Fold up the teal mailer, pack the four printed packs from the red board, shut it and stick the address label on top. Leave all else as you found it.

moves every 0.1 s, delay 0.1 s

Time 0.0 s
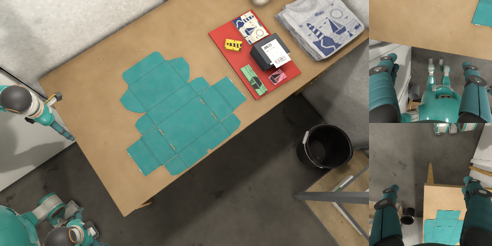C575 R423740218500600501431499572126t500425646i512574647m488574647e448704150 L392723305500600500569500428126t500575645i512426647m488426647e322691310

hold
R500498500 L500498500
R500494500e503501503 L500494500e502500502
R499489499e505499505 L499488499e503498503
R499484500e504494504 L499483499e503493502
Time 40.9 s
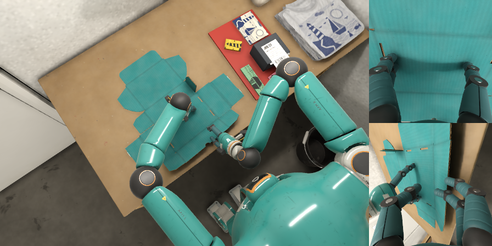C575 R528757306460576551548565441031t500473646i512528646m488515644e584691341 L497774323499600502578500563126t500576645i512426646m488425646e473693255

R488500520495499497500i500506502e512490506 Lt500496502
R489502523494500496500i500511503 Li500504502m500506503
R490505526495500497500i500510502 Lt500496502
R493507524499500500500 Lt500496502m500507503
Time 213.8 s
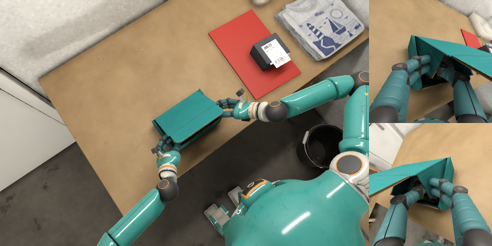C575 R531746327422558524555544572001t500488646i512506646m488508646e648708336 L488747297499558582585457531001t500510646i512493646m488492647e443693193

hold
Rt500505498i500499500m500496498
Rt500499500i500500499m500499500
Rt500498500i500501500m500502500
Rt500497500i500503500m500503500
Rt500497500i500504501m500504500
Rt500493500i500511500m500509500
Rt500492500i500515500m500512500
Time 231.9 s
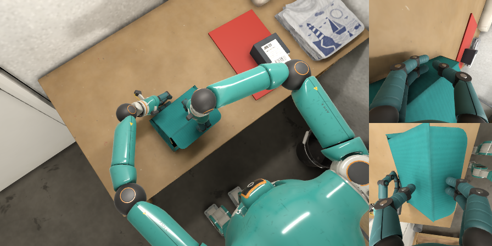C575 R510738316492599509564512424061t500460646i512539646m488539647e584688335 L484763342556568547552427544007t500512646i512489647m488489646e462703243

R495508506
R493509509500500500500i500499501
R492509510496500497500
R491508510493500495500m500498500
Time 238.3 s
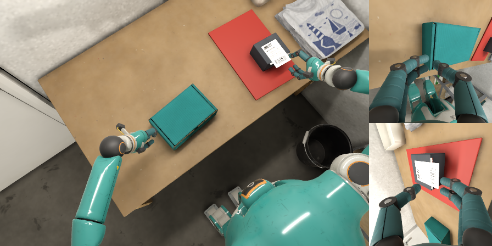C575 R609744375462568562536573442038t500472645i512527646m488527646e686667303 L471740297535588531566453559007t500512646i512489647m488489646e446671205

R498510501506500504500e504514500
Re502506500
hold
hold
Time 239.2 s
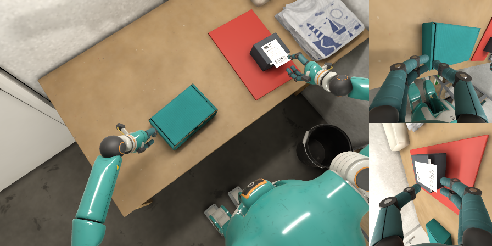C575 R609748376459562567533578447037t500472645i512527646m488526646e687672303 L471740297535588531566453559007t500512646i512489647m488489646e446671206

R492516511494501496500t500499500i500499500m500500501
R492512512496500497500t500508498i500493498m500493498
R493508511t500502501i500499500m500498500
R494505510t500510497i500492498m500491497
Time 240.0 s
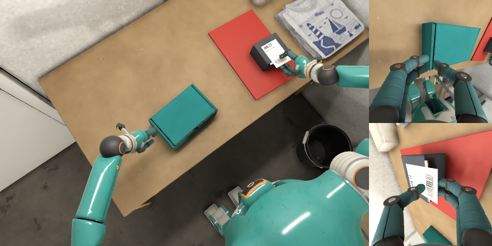C575 R604755383463570561537571440022t500480645i512519646m488519646e676668317 L471740297535588531566453559007t500512646i512489647m488489646e446671206

Rt500504500i500495500m500495500
Rt500505500i500495500m500495500
Rt500505500i500495500m500495500
Rt500505500i500495500m500495500
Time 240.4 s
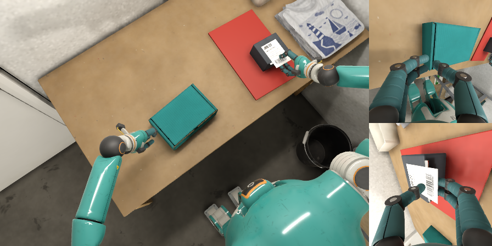C575 R604755383463570561537571440018t500482645i512517647m488517647e676668317 L471740297535588531566453559007t500512646i512489647m488489646e446671206

Rt500505500i500495500m500495500
Rt500505500i500495500m500495500
Rt500505500i500495500m500495500
Rt500505500i500495500m500495500
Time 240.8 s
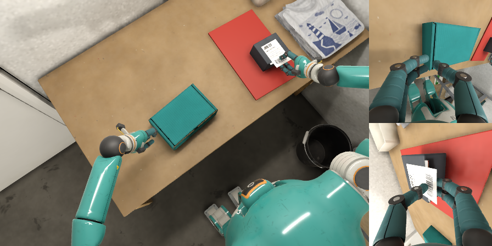C575 R604755383463570561537571440007t500487645i512512647m488512647e676668317 L471740297535588531566453559007t500512646i512489647m488489646e446671206

Rt500505500i500495500m500495500
Rt500505500i500495500m500494500
Rt500502499i500498499m500498499
Rt500505497i500496498m500496498
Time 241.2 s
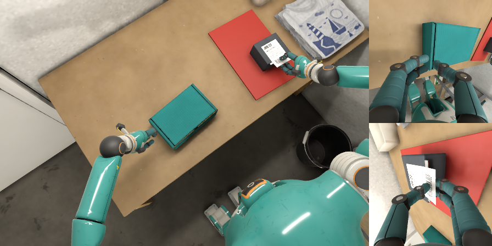C575 R604755383463570561537571440000t500491646i512508647m488508648e676668316 L471740297535588531566453559007t500512646i512489647m488489646e446671206

Rt500509495i500494496m500494496
Ri500494497m500494497
Rt500510496m500493497
Ri500494498
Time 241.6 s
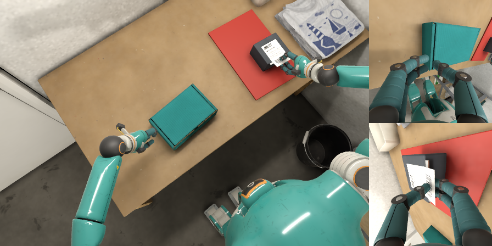C575 R604755383463570561537572441000t500491645i512507646m488507646e676668317 L471740297535588531566453559007t500512646i512489647m488489646e446671206

hold
hold
hold
hold
R501500499
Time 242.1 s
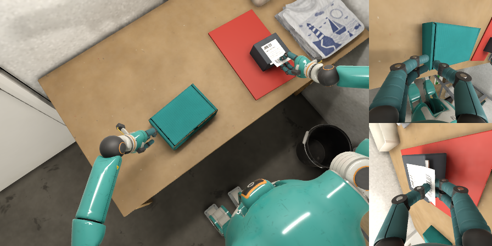C575 R604755383463570561537572441000t500492645i512507646m488507646e676668317 L471740297535588531566453559007t500512646i512489647m488489646e446671206

R502495496500500501500
R504490493501501502500
R506485489502500501500e514501482
R507481488502500501500e516499479
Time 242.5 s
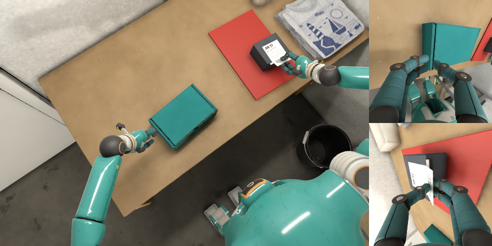C575 R605753382463569562535572441000t500493645i512506646m488505646e679669314 L471741297535588531566453559007t500512646i512489647m488489646e446671206

R508478487502500501500e518498475
R509476485503500501500e518500471
R509471484503500502500
R510472484
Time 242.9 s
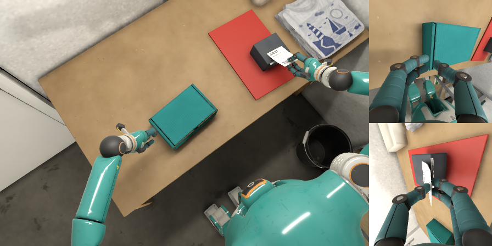C575 R608743376462566564534575443000t500493645i512506646m488505646e686669303 L471740297535588531566453559007t500512646i512489647m488489646e446671206

R506475488501499501500
R500482492501497500500
R489491497500494500500
R478497502500490501500
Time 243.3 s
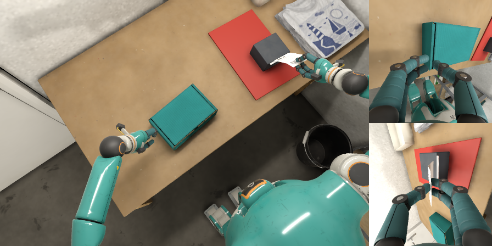C575 R611733370460565565535576445000t500493645i512506646m488505646e691667293 L471740297535588531566453559007t500512646i512489647m488489646e446671205

R468499506500486501500
R459500507500482501500
R450500508501478501500
R447500509501476501500
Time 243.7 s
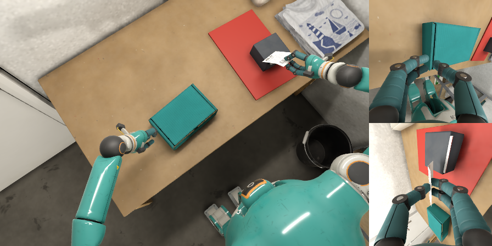C575 R594732372444564552546576455000t500493645i512506646m488505646e684666306 L471740297535588531566453559007t500512646i512489647m488489646e446671206

R451499509501478501500
R456499508501481501500
R458500508501482500500
R457500508501481500500
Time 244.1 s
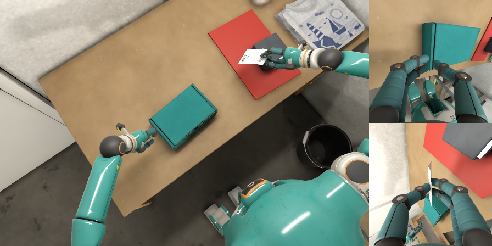C575 R575732374431563534556577470000t500493645i512506646m488505646e675667318 L471740297535588531566453559007t500512646i512489647m488489646e446671206

R456500508501480501500
R451500506501478501500m500496499
R445501504501476501500
R444501496501475501500
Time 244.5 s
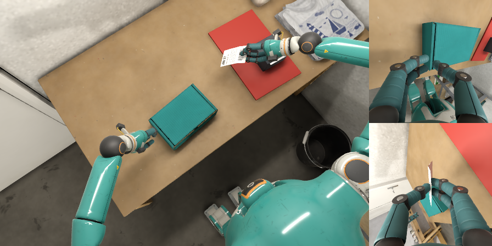C575 R555732376423563512562578489000t500493645i512506646m488506646e660673331 L471740297535588531566453559007t500512646i512489647m488489646e446671206

R446502486501476501500
R452503475501478501500t500509496i500494498m500493498
R459504466501480501500
R465505460501483500500
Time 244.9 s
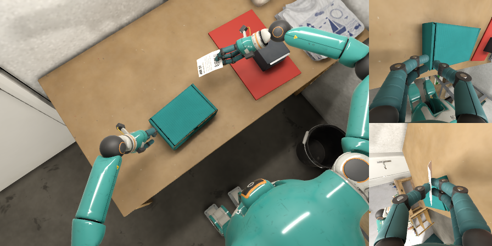C575 R531733370423561484560579512000t500493645i512506646m488506647e639683341 L471740297535588531566453559007t500512646i512489647m488489646e446671206

R468505458500484500500
R468505457500484500500 L502502503
R468505457500484500500 L506504509
R470505459500485500500 L508506512
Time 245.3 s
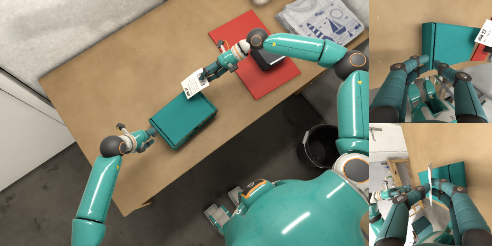C575 R517735351429561465555579528000t500493645i512506646m488506647e627688343 L471741297535588531566453559007t500512646i512489647m488489646e446671206

R472505461500486500500 L508506512
R476504467500488500500 L507506512
R481502475500491500500 L507505511
R489501485500494500500 L505504508
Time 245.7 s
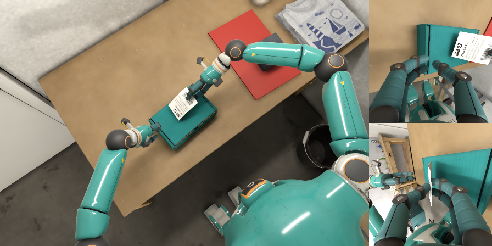C575 R505737334438561451548579539000t500493645i512506646m488506647e613691343 L474743302535588531566453559007t500512646i512489647m488489646e447673212

R496501494
hold
R501500500
hold
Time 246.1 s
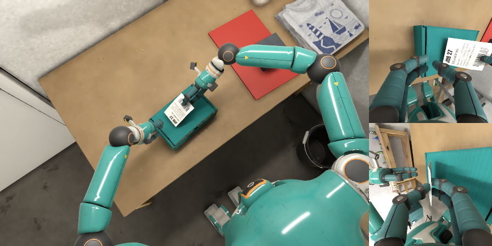C575 R503738329441561447546579541000t500493645i512506646m488506647e609692343 L476744304535588531566453559007t500512646i512489647m488489646e447674214

hold
R500510500e498501499
R500519501
R502519502
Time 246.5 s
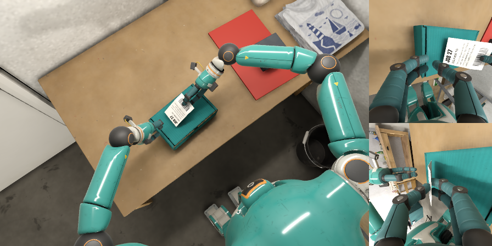C575 R503739329441561447546579541000t500493645i512506646m488506647e609692343 L476744304535588531566453559007t500512646i512489647m488489646e447673214

R504517504499500501500 L502501501
R504512505498500502500 L510500509
R504510504 L520501518
R503506502 L527503524500500501500
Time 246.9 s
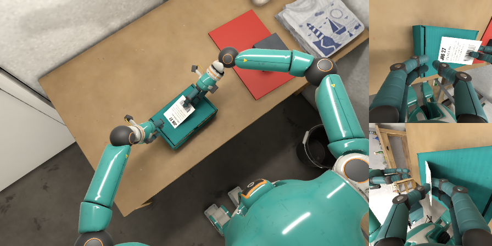C575 R504746331440560446544580540000t500493645i512506646m488506647e609697342 L477744306535588531566453559007t500512646i512489647m488489646e448673216

L528504525
R500500500 L525508522
L521512519501499500500e511503523
L515514514
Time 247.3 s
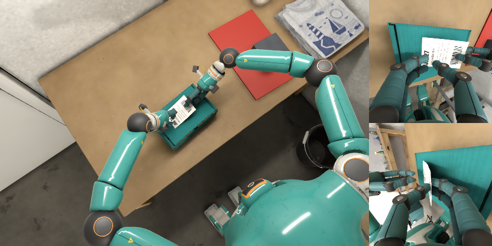C575 R505748331440559446544581540000t500493645i512506646m488506647e610698342 L489746316535589531566454559007t500512646i512489647m488489646e452675228

L510513509
L505514503
L501512501
L500512500
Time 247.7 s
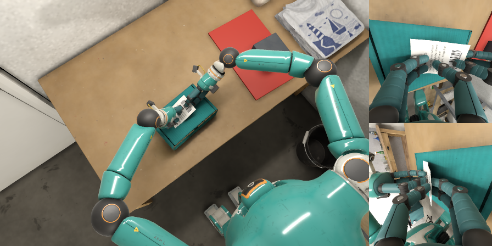C575 R505748331440559446544581540000t500493645i512506646m488506647e610698342 L494752321534588532566453559007t500512646i512489647m488489646e455677233

L500513500
L500512499i500497501m500497502
Li500495502m500494503
Li500493503m500492504
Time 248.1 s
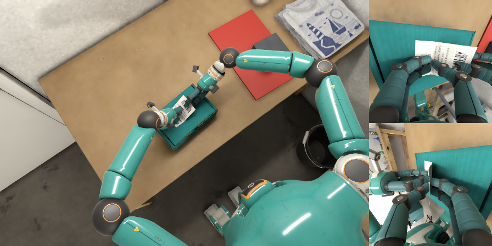C575 R505748331440559446544580540000t500493645i512506646m488505647e610698342 L493755321534588533565453559000t500512645i512494644m488495644e455679233

R499499500500500501500 L501509500i500491504m500490505
Li500490504m500489505
R499500500 Li500489504m500488506
Rt500507496i500495498m500496497 Lt500502501i500488504m500487506
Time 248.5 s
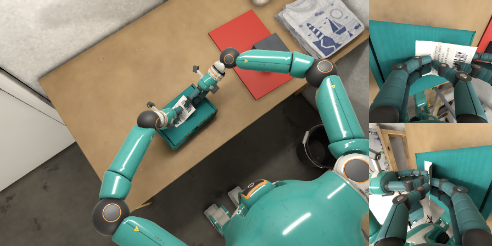C575 R505748331440559446544581540000t500493645i512506646m488505647e610698342 L493755321534588533565453559000t500511645i512494644m488495644e455679233

Rt500502499i500498499m500498499 Li500487505m500486506
Rt500499500i500501500m500501500 Li500487505m500485506
Rt500498500i500503500m500502500 Li500486505m500483506
Rt500497500i500504500m500504500 Lt500503501i500485505m500483506
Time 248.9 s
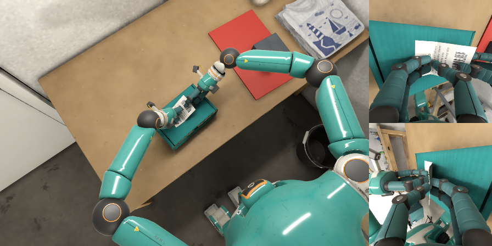C575 R505748331440559446544581539000t500492645i512506646m488506646e610698342 L493754321534588533565453559001t500511645i512493645m488494644e455679234

Rt500496500i500505500m500505500 Lt500502501i500484505m500482507
Rt500491500i500512500m500513500 Lt500500501m500481507
Ri500512500m500510500 Lt500499500i500484505m500481507
Ri500511500m500507500 Li500484505m500481506
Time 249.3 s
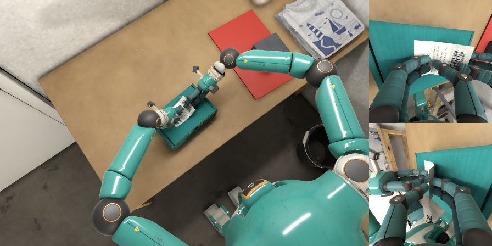C575 R505748331440559446544581540007t500487645i512512646m488511647e610698342 L494754321534588533565452559005t500514646i512491646m488492645e455678234

Ri500507500m500502500 Lt500499499i500484505m500480506
Ri500505501 Li500484505m500480506
Ri500503501 Lm500479507
Ri500497501m500499500 L499513498i500484505m500479506
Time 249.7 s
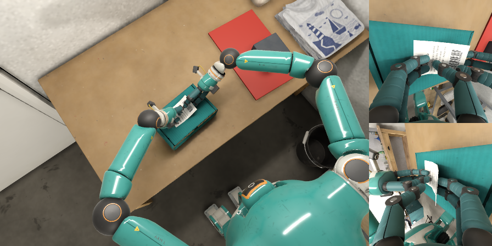C575 R505748331440559446544581540022t500481645i512523646m488518647e610698342 L494754321534588533565452559005t500512646i512490646m488491646e455678234

Ri500495500 Li500484505m500479506
Lm500478506
Li500484504
Ri500498500 Li500483504
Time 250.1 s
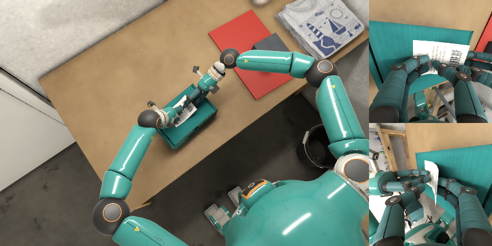C575 R505748331440559446544581540020t500481645i512520647m488518647e610698342 L494754321534588533565452559005t500512645i512490647m488491646e455678234

Lm500477506
hold
R498500502 Lm500477506
R498500503 Lm500477506
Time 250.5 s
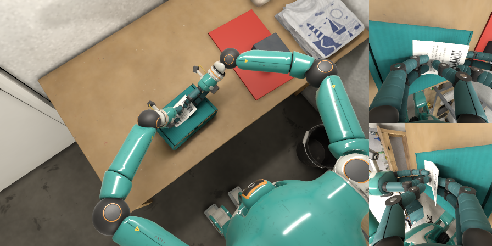C575 R505748331440559446544581540019t500481645i512518647m488517647e610698342 L494753321534588533565452559006t500512645i512489647m488490646e455678234

hold
Lm500476506
hold
hold
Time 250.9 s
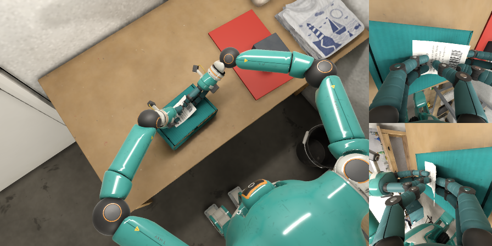C575 R505748332440559446544581540019t500481645i512518647m488517647e610698342 L494753321535588533565452559006t500512645i512489647m488490646e455678234

R503502504499500500500
R509503508 Lm500476506
R513503512
R515502514 Lm500475506
